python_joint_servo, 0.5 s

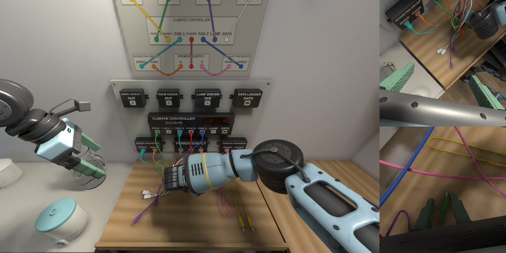R joints 106 -3 -118 79 61 -94 142, 526 -55 36, 41 -53 -74, -79 -61 -1, 33. L joints 118 70 -76 123 103 -83 0, 430 268 301, 22 -30 -93, -82 -58 0, 109. Torso joints 447. Base. Head 0 34. Camera 179 0 580, 83 0 -55, 0 -100 0
right.servo_j([1.850, -0.048, -2.059, 1.375, 1.067, -1.641, 2.482])
right.gripper.move(0.033)
left.servo_j([2.065, 1.221, -1.332, 2.140, 1.794, -1.457, -0.002])
left.gripper.move(0.109)
torso.move(0.447)
base.move(0.000, 0.000, 0.000)
head.move(0.002, 0.587)

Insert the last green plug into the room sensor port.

right.servo_j([1.800, -0.067, -2.094, 1.313, 1.032, -1.604, 2.480])
left.servo_j([2.066, 1.217, -1.332, 2.134, 1.794, -1.458, -0.004])
head.move(0.002, 0.586)
